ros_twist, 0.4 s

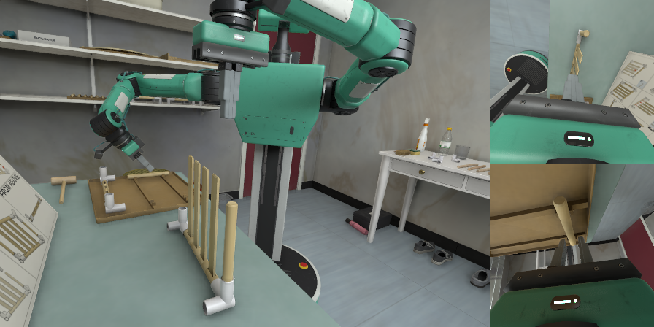R 260 -438 52, -45 45 -77, -71 -71 1, 25. L 691 -38 303, 1 0 -100, 64 -76 1, 0. Base. Camera 1106 66 327, -96 -16 -25, -18 98 7

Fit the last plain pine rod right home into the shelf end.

right_twist: {linear: {x: 0.003, y: 0.001, z: -0.013}, angular: {x: 0.00, y: 0.00, z: 0.00}}
right_gripper: {position: 0.025}
left_twist: {linear: {x: 0.000, y: 0.000, z: 0.000}, angular: {x: 0.00, y: 0.00, z: 0.00}}
left_gripper: {position: 0.001}
cmd_vel: {linear: {x: 0.000, y: 0.000}, angular: {z: 0.000}}
